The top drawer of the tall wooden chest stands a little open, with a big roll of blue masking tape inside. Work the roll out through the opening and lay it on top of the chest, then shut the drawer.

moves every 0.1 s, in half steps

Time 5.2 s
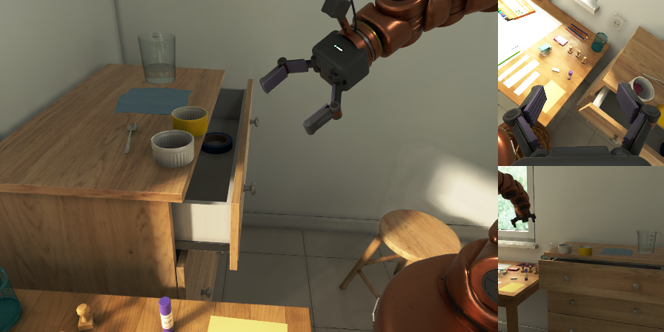C532 R514550372424557467446475580096e618496382

R500500500500500500497
R499502508503500499500
R497506522507500498489
R492512546516498497500
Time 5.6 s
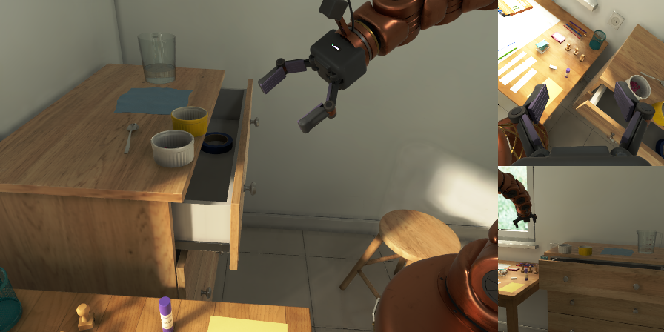C532 R513551375425558469446472579087e617495382

R488518570523496495484
R483522591530496493500
R481524603534498493484
R482526606537498492500
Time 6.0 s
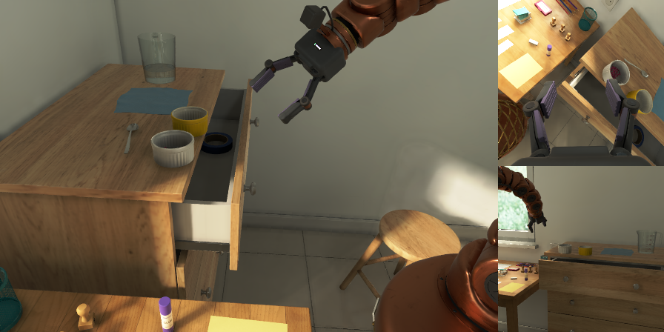C532 R511556394429568480441459570067e610493388

R482526608536496489485
R482526608536496489500
R482524606536496489485
R482524606536496487500
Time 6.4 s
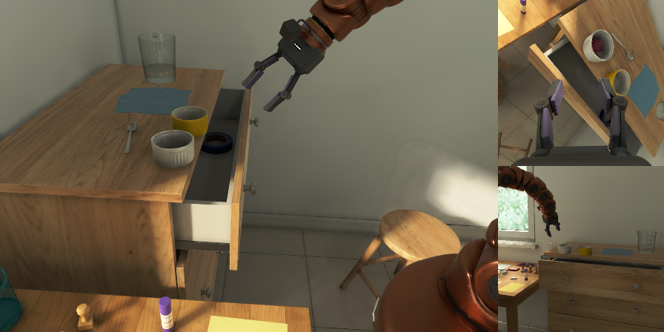C532 R507561417436577494435449556048e599491394

R482526608534494487484
R482524608534494487500
R482526606533494484484
R482524606534492482500e437512529
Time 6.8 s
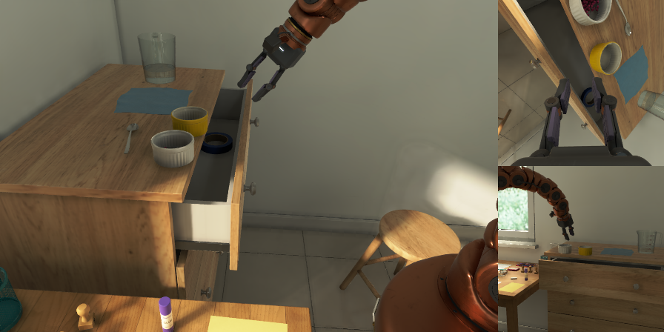C532 R503566439445583509426446540029e586492400

R482526608534492482484
R482524608534492482500
R482526606530492481487
R482526606530492481500
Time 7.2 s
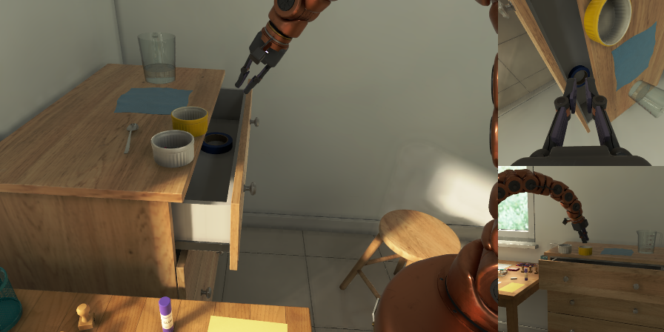C532 R500572461456586524416451523009e572496408

R481532603528492480494
R479540597528494480500
R475552589526494481495
R475560578522494486500
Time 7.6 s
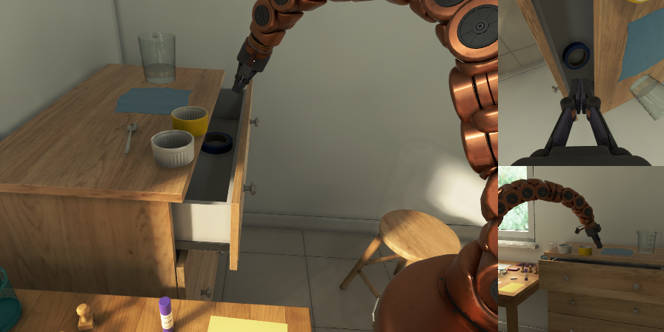C532 R495581481466587536409460510000e557505415

R475566565517496489500
R480558546513498492500
R484540528510498495500
R493524514
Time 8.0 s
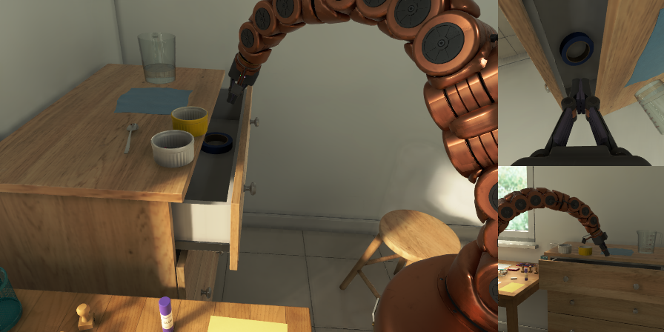C532 R492592489470586542406465505000e547515421

hold
R499500502
hold
hold
R497512508
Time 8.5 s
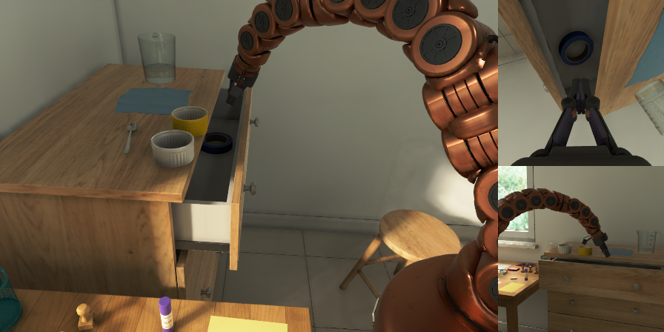C532 R491592490470586542407465505000e547516421

R493528514
R485550524
R481566531
R481578538
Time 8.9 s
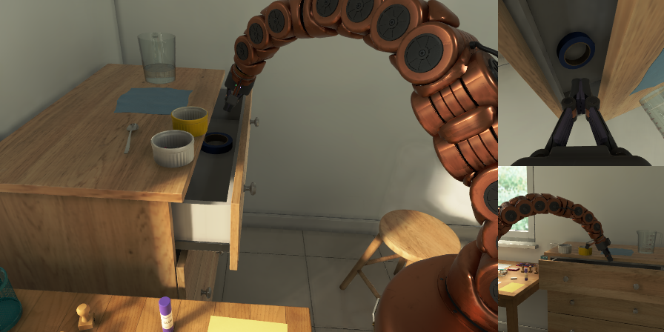C532 R489602494470586542406465505000e543524426

R481574538
R479576537
R477576536
R477576536
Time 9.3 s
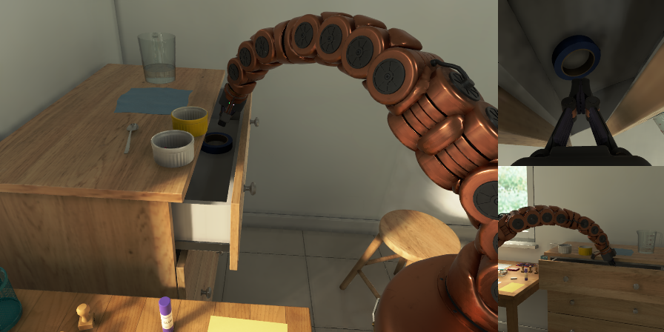C532 R484617503470586542406465505000e536539432

R476576534
R476574534501500503500
R475568529
R474554519501502504500
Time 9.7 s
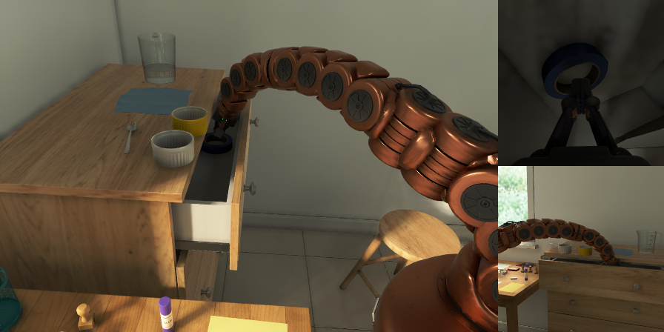C532 R479632510470586542407464505000e529556437

R475546498497506508500
R476522471494512513500
R482508443490516516500
R484500425493514514500
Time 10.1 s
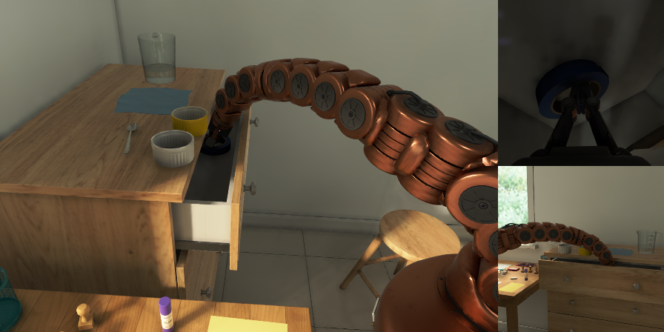C532 R474638504466585540410458514000e527559435

R487500421496510511500
R490504420501502504500
R498498425503496499500
R515488446506490489500
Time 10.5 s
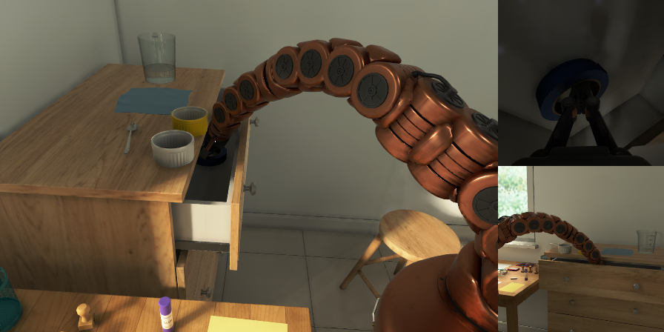C532 R472639488463583542413453516000e528550426

R530470474507486481533
R539462497506486477500
R539458505505490479540
R532476505500494475536
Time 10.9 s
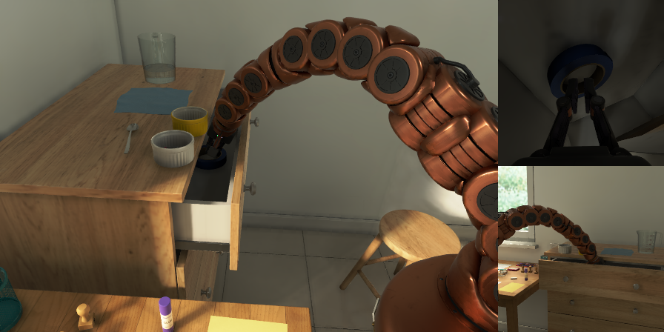C532 R478631484471585543407465506012e531540423

R528500504498496470529
R516508501497498473500
R512504502498500480500
hold
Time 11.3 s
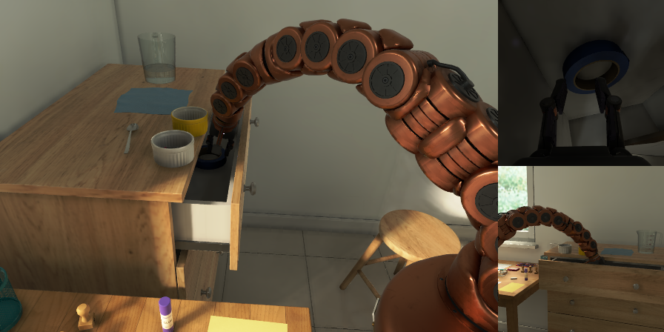C532 R483631484485590541402482505041e527541422

hold
hold
hold
R500508506501500498505
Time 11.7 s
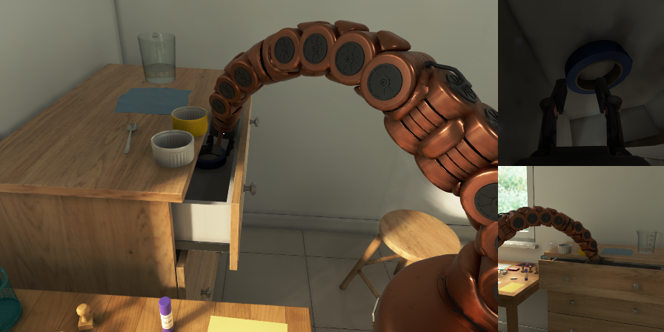C532 R483631485487590541402483505041e526541422

R500516513
R500526517499500497500
R502530520499500496500
R502532518
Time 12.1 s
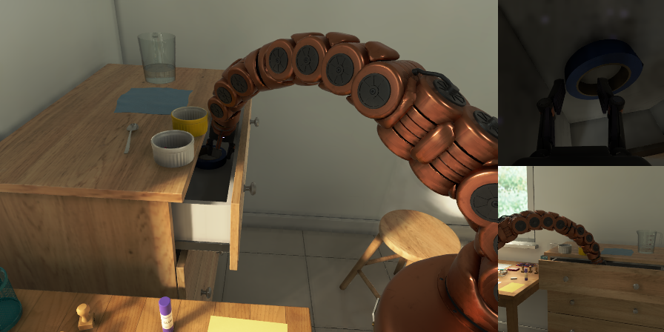C532 R483637488489591541401486505046e524546425

R504526512501500498500
R504512508
hold
R500500500500500500460
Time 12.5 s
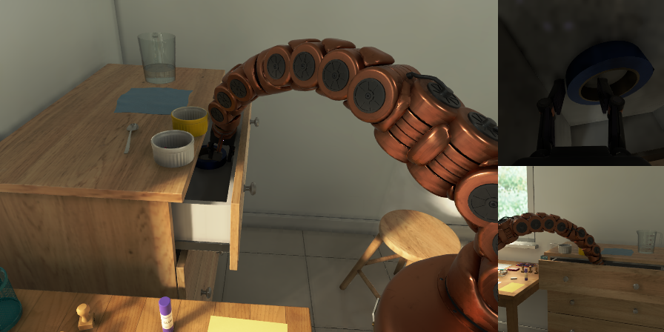C532 R483640490489591541401486505046e523550426

R500500500500500500460
R500500500500500500460
R500500500500500500460
R500500500500500500464
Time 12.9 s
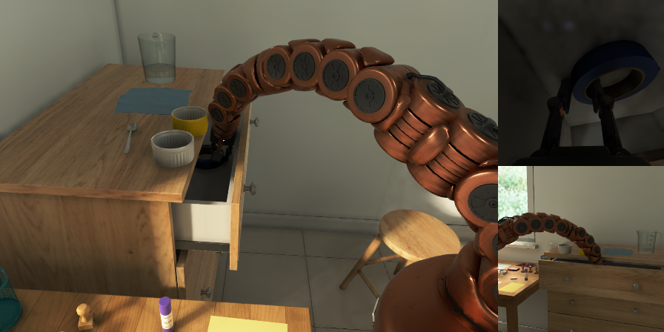C532 R483640490489591541401486505023e523550426

hold
hold
hold
hold
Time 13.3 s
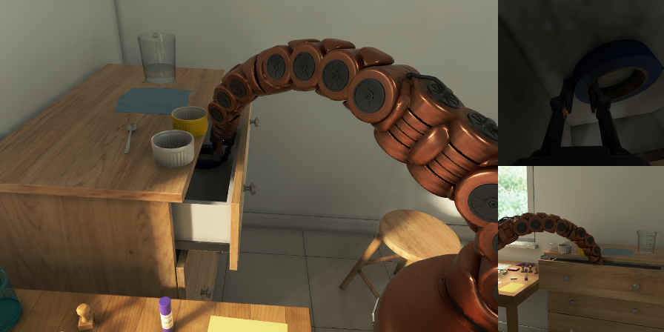C532 R483640490489591541401486505021e523550426

hold
R497484497499500504500
R496468494495500507500
R499446491495498509500
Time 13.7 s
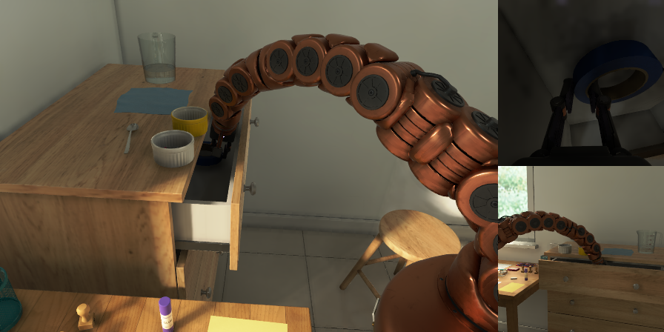C532 R483635489487591539402483505021e525547426

R504432489494494506500
R511424487495492496500
R517430487499490485500
R517436489502486475500
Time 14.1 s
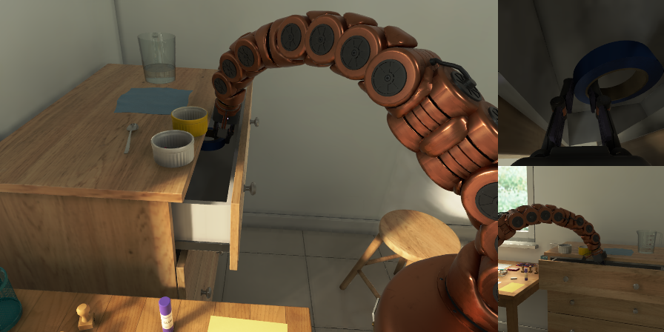C532 R486620486488592537401488499020e529536424

R514444490503486467500
R511456491502486463500
R509464493502484463500
R508472494500484464500
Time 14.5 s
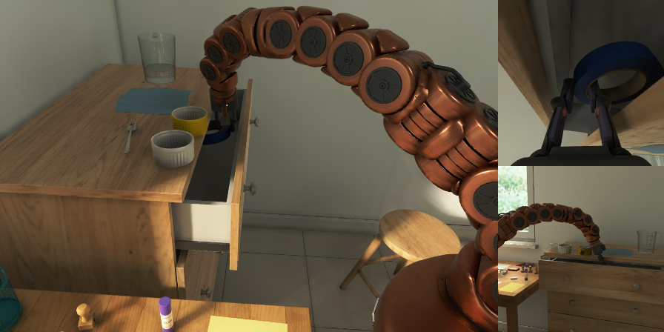C532 R488611484507592538402513487020e523533420

R508472496500484464500
R510474497499484461500
R510474497498484463500
R513468500497484465500
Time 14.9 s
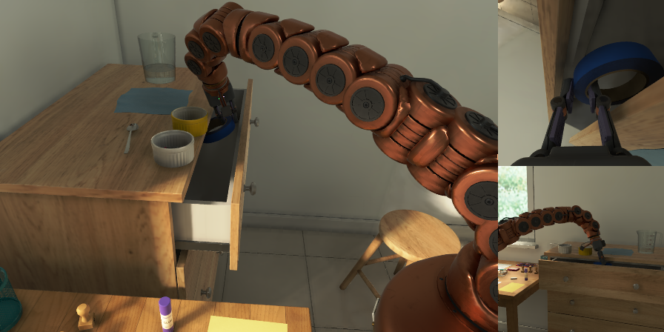C532 R490605483526589539410537476020e515538418

R520462503495484466500
R531454509493484470500
R542446513495484479500
R548442515495486490500
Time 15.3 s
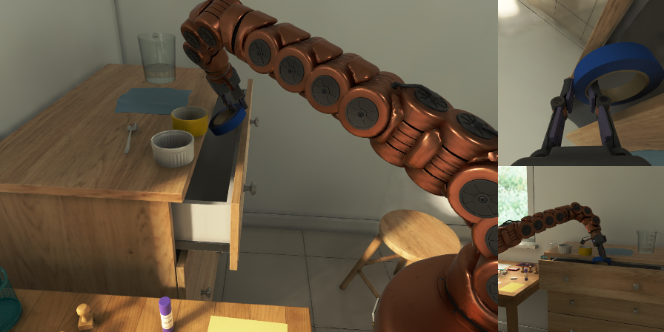C532 R498595485537584539422551464020e513539418

R540432514497490501500
R513416505497494514500
R482406490498500525500
R454410467500504532500
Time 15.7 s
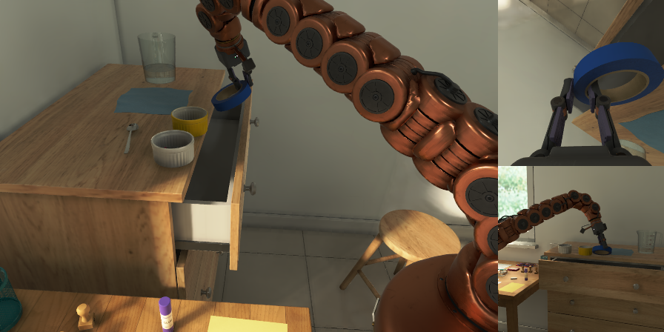C532 R498577485525589538417540461020e521526417

R439430449501508532500
R428452433500508530500
R423474424499508527500
R423488418500508523500
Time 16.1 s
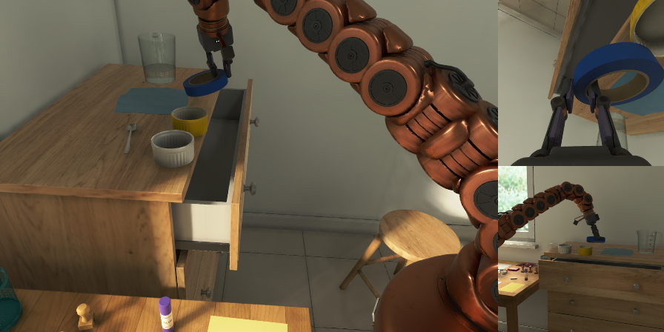C532 R483568471509592538408522467020e521517409

R426498415499508521500
R426510413500508519500
R428514414500508517500
R429516412499508515500
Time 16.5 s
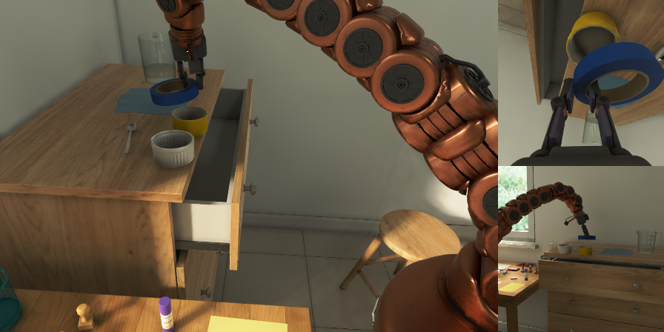C532 R467571452500592539405511472020e517513396

R430516414499508516500
R430522416499508515500
R432522415499508515500
R430526414498508512500
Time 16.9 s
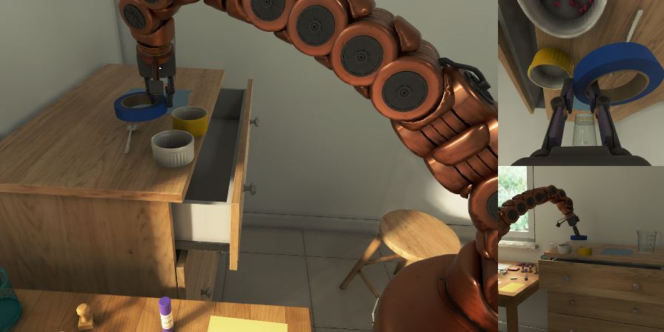C532 R452575435493592539402501478020e511514385

R432526415498508512500
R432530417498508512500
R433532418500508513500e465526443
R436538423500508513500
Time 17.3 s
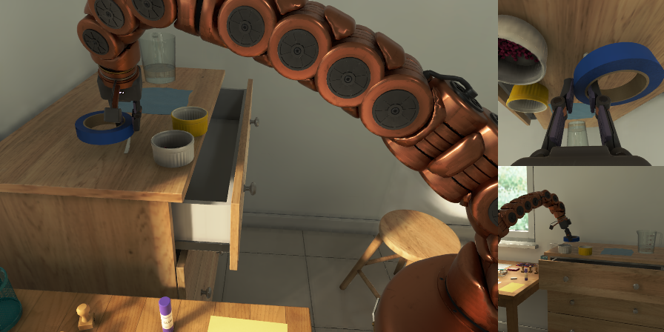C532 R438582417488592538401493485020e502520375

R443540427499506510500
R458532449499504508500
R473522467500502506500
R490512486
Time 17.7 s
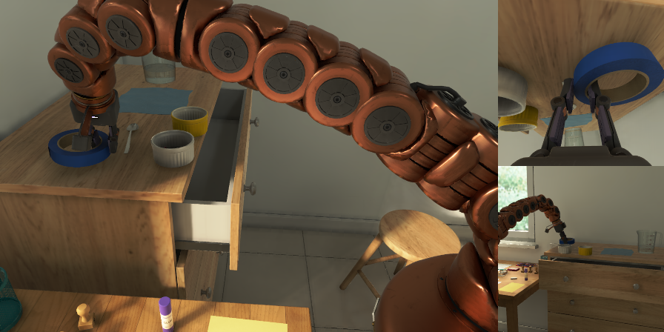C532 R430588407484591539401488488020e497526367

R497504497499500502500
hold
hold
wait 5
R502504501499500496500
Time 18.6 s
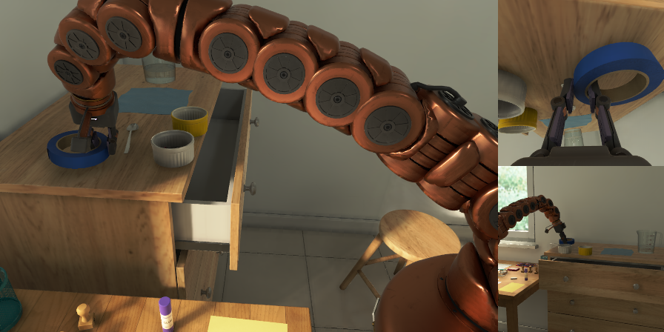C532 R430588407484591539401488488020e497527367

R500512500499500491500
R498522499498500489500
R500526500500500489500
R500522500501500492500
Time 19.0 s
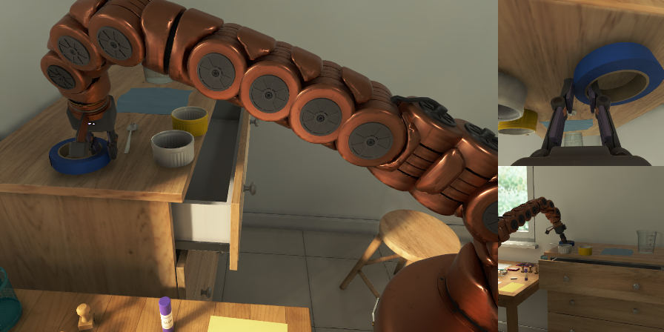C532 R430592407491592538401495488020e492534368

R500518500499500496514
hold
hold
hold
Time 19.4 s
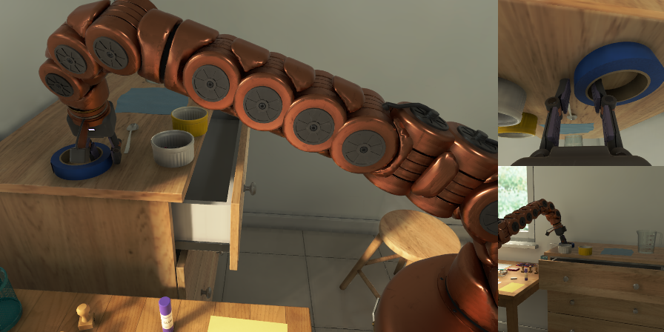C532 R430594407492592537401497488034e491536368

hold
hold
R501484498
R503466499
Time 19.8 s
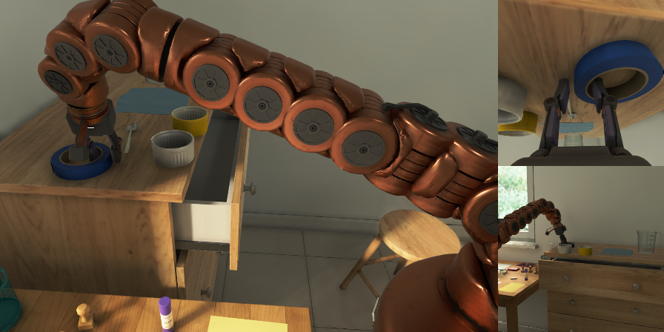C532 R430592407492592537401497488034e491536368

R509440499499500502500
R516428501499500504497
R522440503498500506500
R526470509498500506500e541438510
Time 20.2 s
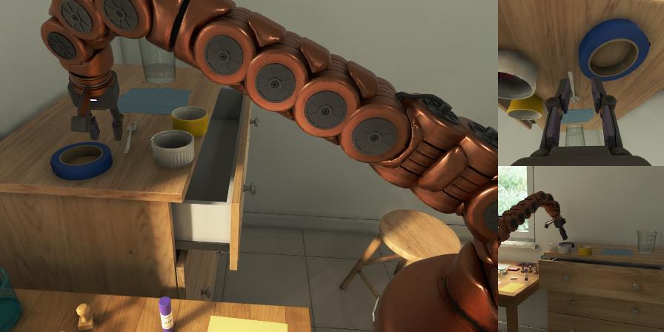C532 R433580407489592537401493488031e495528368

R532490511498502506500e543446515
R531488515498502506500
R530490512498500506500
R528490512497500508500
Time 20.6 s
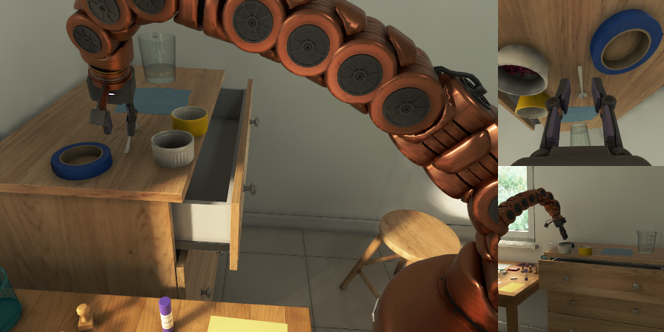C532 R439578410485592536401489488031e504517370

R536490517495502507494
R548492525494502511500
R560498534495502513500e571456514
R570496541495502515491
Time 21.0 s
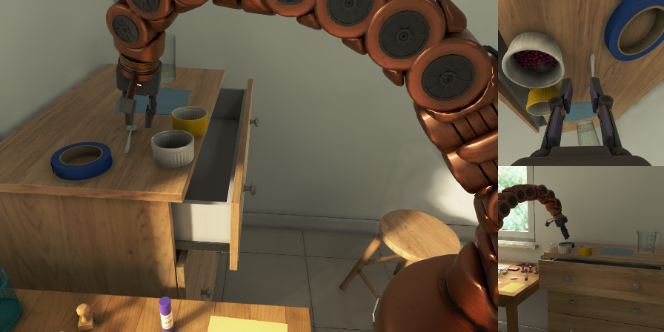C532 R448575415479592534402481490024e515508372

R585512547492500518500
R608518561490500522489e599462503
R611516560490500524500
R625532579492506523493
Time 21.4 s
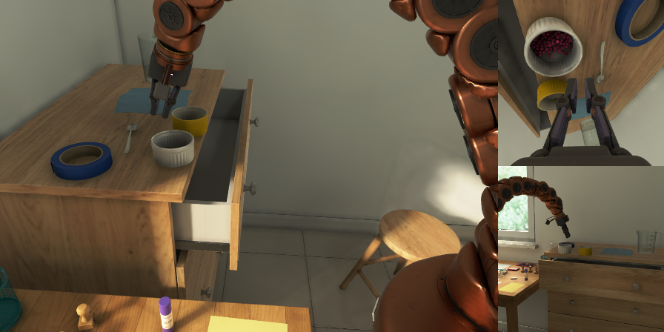C532 R458573420468590529405470488010e530499378

R662554613490512528500
R681554631491516533493
R671550617491514533500
R637544580492508529500
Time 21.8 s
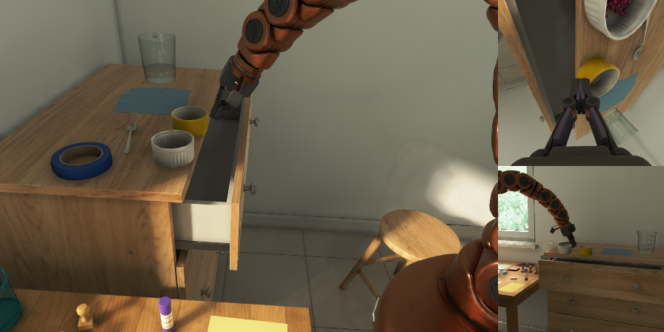C532 R489582439451584526413450497000e554496389

R602548548492504523500
R588556539493504519500
R585560540493504519500
R579568534494502517500
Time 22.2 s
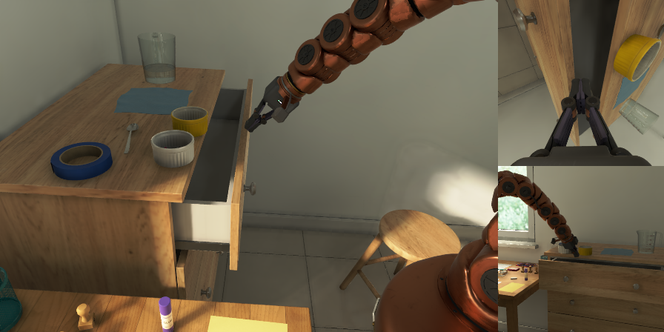C532 R507594448440576523422438501000e581504407

R565580533495502515500
R546590531495502513500
R512590527497502509500
R482578521498502506500
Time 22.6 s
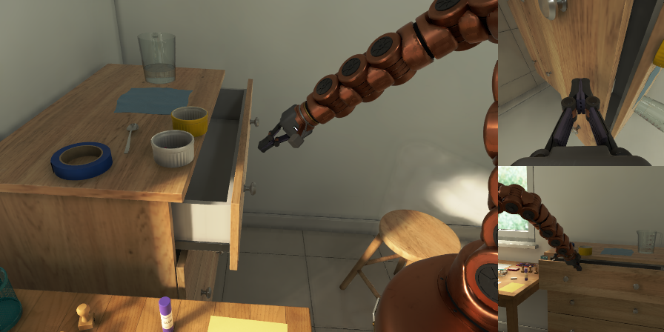C532 R514612454433571522428431504000e597524422

R464548511499500502500
R461518503
R462500500
R462500500
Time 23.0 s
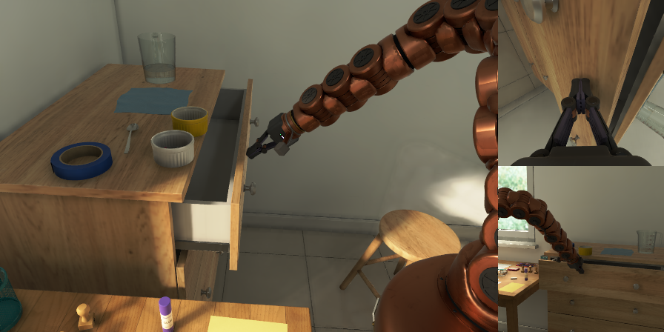C532 R507616455433571521428430504000e591530426

R451500500
R429500503
R414500504
R409500505
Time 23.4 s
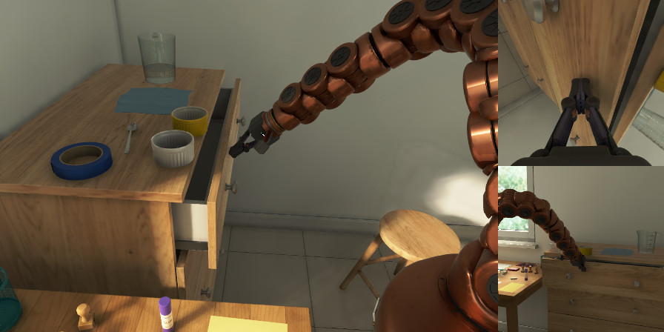C532 R493616456433571521428431504000e578530425

R410500503
R418500503
R435500503
R455500501
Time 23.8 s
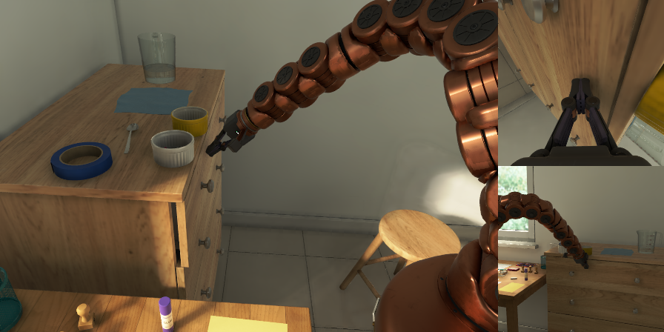C532 R479616456433571521428431504000e563531424

R470500500
R478500501
R485500501
hold
hold
